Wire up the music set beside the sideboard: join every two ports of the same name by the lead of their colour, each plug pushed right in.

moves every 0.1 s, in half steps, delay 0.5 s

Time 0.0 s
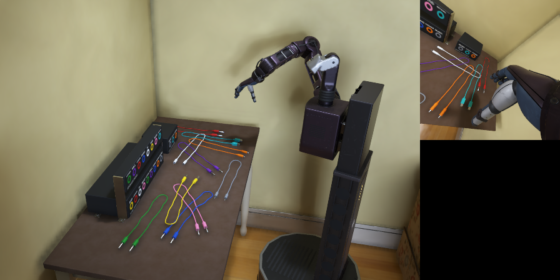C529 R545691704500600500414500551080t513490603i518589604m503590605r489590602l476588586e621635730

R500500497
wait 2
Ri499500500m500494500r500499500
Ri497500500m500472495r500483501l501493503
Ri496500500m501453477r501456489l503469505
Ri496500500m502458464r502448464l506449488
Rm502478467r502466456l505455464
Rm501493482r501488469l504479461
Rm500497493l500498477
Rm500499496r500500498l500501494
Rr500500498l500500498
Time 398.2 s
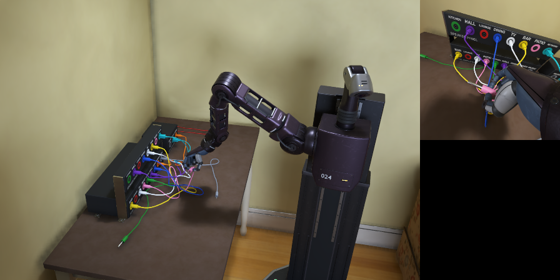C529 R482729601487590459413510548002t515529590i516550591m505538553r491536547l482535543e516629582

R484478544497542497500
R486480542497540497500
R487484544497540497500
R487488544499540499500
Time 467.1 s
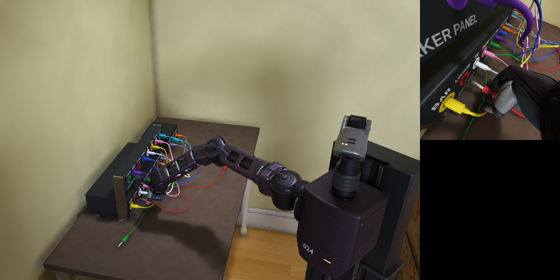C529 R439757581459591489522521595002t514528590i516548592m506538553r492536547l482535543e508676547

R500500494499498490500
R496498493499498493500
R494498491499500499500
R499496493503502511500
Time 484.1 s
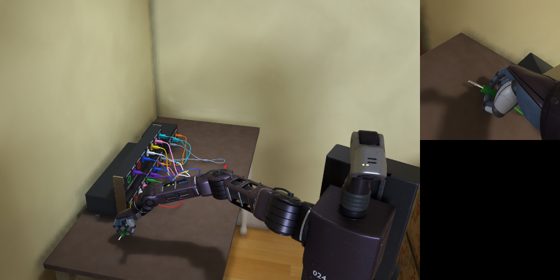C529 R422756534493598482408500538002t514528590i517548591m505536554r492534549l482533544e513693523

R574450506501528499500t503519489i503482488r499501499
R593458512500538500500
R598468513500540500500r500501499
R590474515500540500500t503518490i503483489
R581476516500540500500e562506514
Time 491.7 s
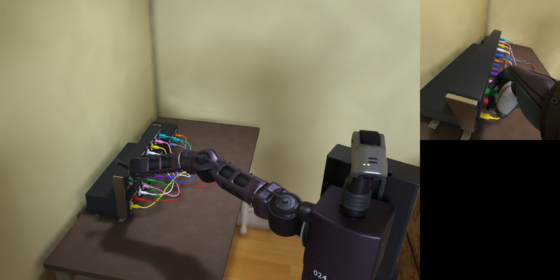C529 R425724574453586519536500593000t506530590i515547591m505539552r492536547l482535543e499671516

hold
R511500486t512524483i506477482r500500501
R516500487t510513493i503489492m500499504l501499502
R516500487t507498500i500504499m500499505r500499505l501499505
Rt506492500i499510500m500499506r500498508l500499506
R513500490t506491500i499510500m500499505
R514500492t503492500i499508500m500500505l500499502
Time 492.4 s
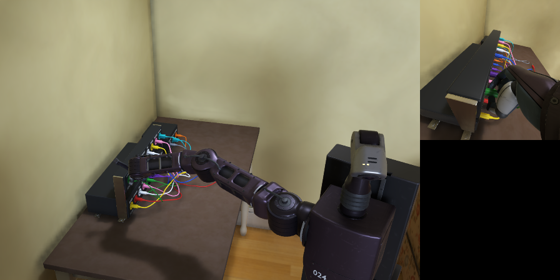C529 R425724574453586519537499593000t506530590i515547592m505539552r492536547l482535543e499671516

R517484492499500499500t500497500i499503500m500500505
R528466489t499500500i500499500m500500505l500500501
R554458483m500500504
R579462478499500499500i500499500m500500501
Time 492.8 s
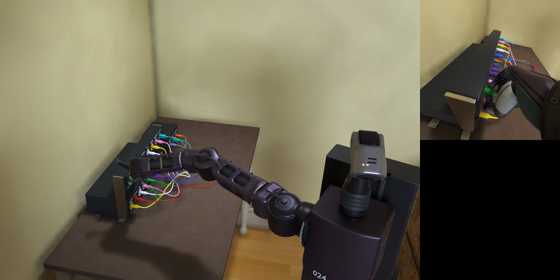C529 R425724574453586519536500593005t512527591i515552591m505537556r492534552l482533547e501670517

R598472474499500496500
R602484472m500500499
R588494475497500494500e568470523
R565498481
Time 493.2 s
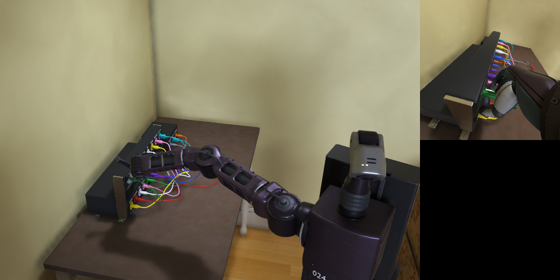C529 R427721574453587518536500593015t514520591i514559592m505537562r492534555l482533550e503667519

R535500487
R514502492
hold
hold
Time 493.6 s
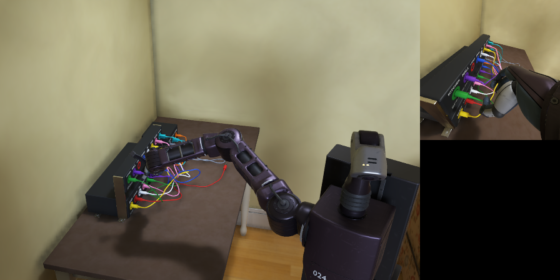C529 R443715570454587518536499593014t514521591i514558592m505537563r492534555l482533550e520657527

hold
B498497497
B494490486
B487480471
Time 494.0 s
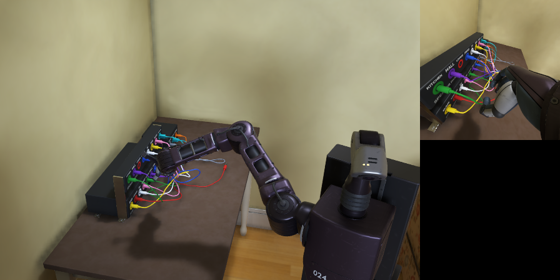C529 R452714568456588517536499593014t514521591i514558592m505537562r492534555l482533550e527652529

B481471456
B475462444
B470456434
B466452428
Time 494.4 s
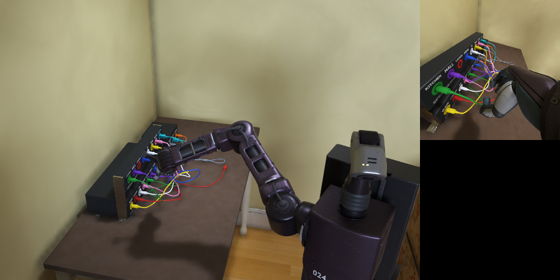C529 R452714569456588518536499593014t514521591i514558592m505537562r492534555l482533550e527652530

B465450424
B466452426
B468454430
B471459438
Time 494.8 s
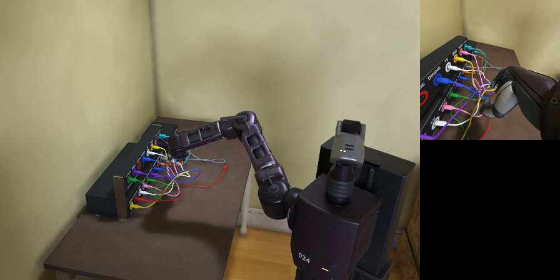C529 R464715602459588523549500587014t514521591i514558592m505537562r492534555l482533550e532653549

B476465448
B483474462
B490484477
hold
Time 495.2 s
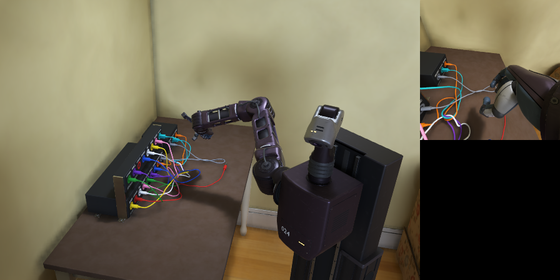C529 R493714650465588532566499575014t514521591i514558592m505537562r492534555l482533550e547654584

hold
hold
hold
hold
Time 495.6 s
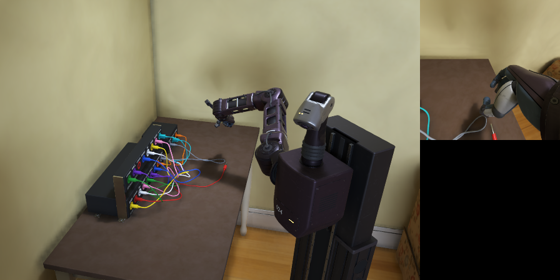C529 R517715678469588536576500565014t514521591i514558592m505537562r492534555l482533550e563654607

hold
hold
hold
hold
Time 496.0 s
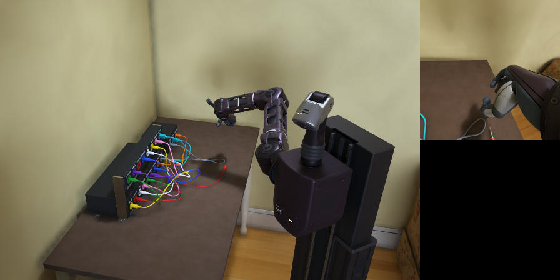C529 R517714678470588536576499565014t514521591i514558592m505537562r492534555l482533550e565654609

R497498497
R493498493497502500500e486492500
R486496489494506500500e472484500
R480496483493508499500e463476497
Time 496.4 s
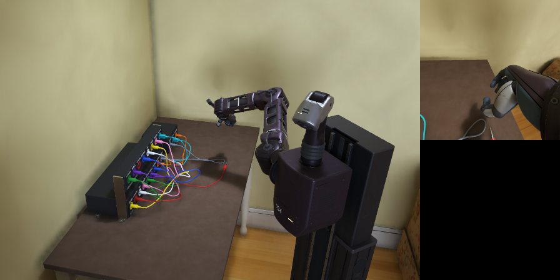C529 R517715679470588536576500565014t514521591i514558592m505537562r492534555l482533550e564654609

R476498479492512497500e453474496
R473504473490514499500e443472494
R470508467487518499500e432472491
R469518460484520499500e424474488
R471528453483526497500e417482487
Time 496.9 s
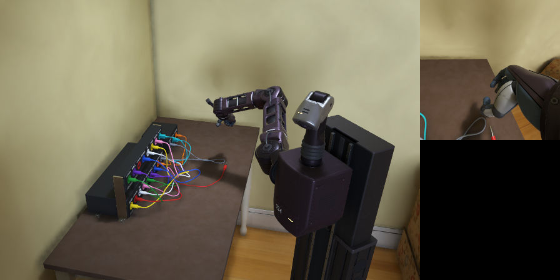C529 R516715678470589535577501563014t514521591i514558592m505537562r492534555l482533550e562652609

R476540450483530494500e414494487
R482550445483532494500e412504485
R492558446484536493500e417514484
R503564446486538494500e425524487
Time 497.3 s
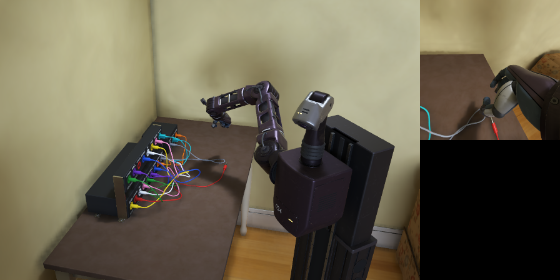C529 R512715673474591532583504556014t514521591i514558592m505537562r492534555l482533550e552647608

R512566449487540493500e431532487
R520566452490542493500e438538488
R529562458493542493500e449542491
R533558462494540494500e462542496
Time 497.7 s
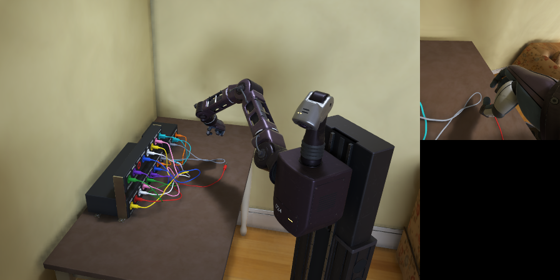C529 R507723664482595525592507538014t514521591i514558592m505537562r492534555l482533550e536644605

R534550469496536496500e472540497
R530540476499530496500e479536498
R527530482500524497500e484528499
R520520486500516497500
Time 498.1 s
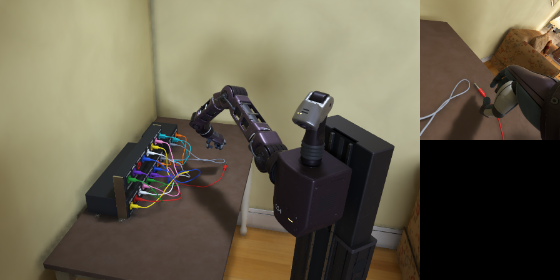C529 R509736654493598520599505512014t514521591i514558592m505537562r492534555l482533550e522649602

R513512490500510497500
hold
hold
hold
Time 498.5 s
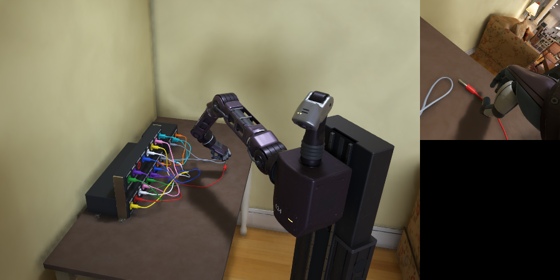C529 R516746648501598519599501487014t514521591i514558592m505537562r492534555l482533550e516656601

hold
hold
R500496500
hold
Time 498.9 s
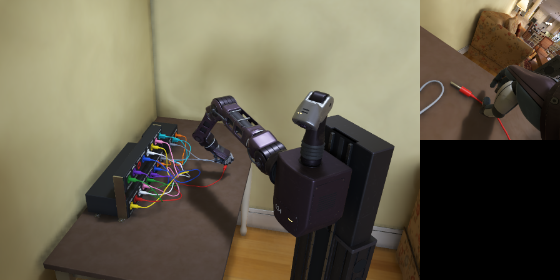C529 R518749647504598519598500479014t514521591i514558592m505537562r492534555l482533550e515659601

hold
hold
R500498497
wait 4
R504510510
R508522526
R511534537
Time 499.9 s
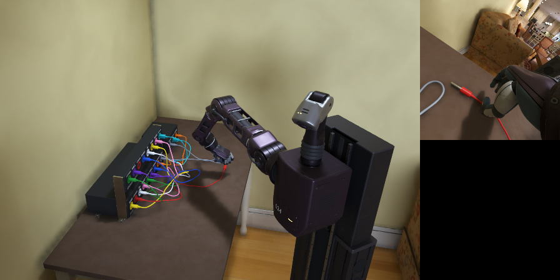C529 R518749647504598519598500479014t514521591i514558592m505537562r492534555l482533550e515658601

R511540542501502501500
R510544533
R507544518
R503538506
R501530499
R500518497
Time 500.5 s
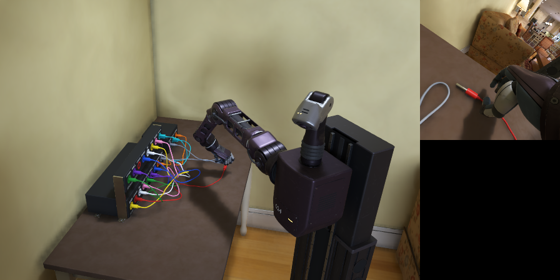C529 R519753651504598518598499479014t514521591i514558592m505537562r492534555l482533550e516665603

R500508497
hold
hold
hold
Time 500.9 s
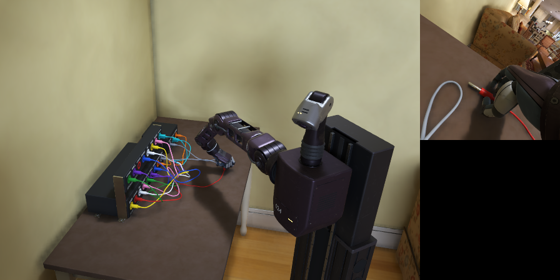C529 R521761656504598519598500478014t514521591i514558592m505537562r492534555l482533550e518677604

hold
R501498496500502500500t501510500i501495500
R500498494500504500500
Rt500506500i500495500
